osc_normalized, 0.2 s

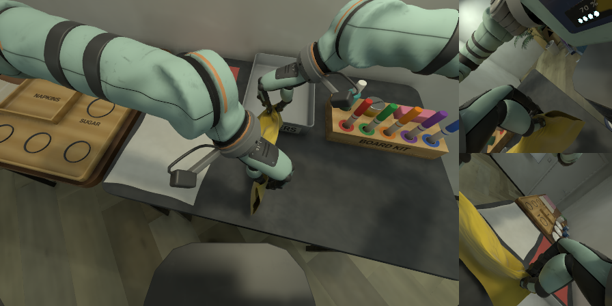R 471 -87 146, 4 2 -100, 26 97 3, 1, tips 14 21 104, 17 33 102, 4 36 104. L 293 -64 154, 2 -5 -100, 25 97 -5, 0, tips 12 -34 103, 17 -46 105, 4 -45 104. Base. Head 0 49. Camera 182 -1 467, 48 0 -88, 0 -100 0

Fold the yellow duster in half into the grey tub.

[0.000, 0.000, 0.061, 0.000, 0.000, 0.000, 1.00, 0.000, 0.000, 0.000, 0.000, 0.000, 0.000, 0.000, 0.000, 0.000, 0.000, 0.002, 0.069, 0.000, 0.000, 0.000, 1.00, 0.000, 0.000, 0.000, 0.000, 0.000, 0.000, 0.000, 0.000, 0.000, 0.000, 0.000, 0.000, 0.000, 0.000]
